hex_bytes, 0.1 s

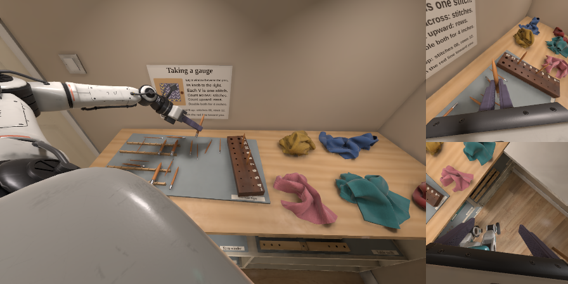R 344 213 -122, 7 99 13, 51 8 -86, 128. L -69 395 553, 66 71 24, 58 -29 -76, 11. Base. Head 42 41. Camera 545, 0 66 75, 100 0 0

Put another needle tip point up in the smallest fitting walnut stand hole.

80080080080080080000088488C8AA7A6882874FFF800800800800800
